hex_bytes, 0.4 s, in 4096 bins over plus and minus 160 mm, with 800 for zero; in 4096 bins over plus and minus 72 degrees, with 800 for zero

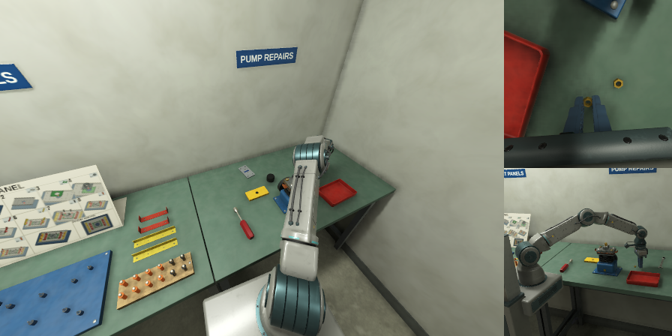R 366 694 717, 0 100 -1, -83 1 56, 12. Base. Head -20 41. Camera 727, 0 66 76, 100 0 0

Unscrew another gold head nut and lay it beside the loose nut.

7FF7FD8A8800800800FFF800800800800800
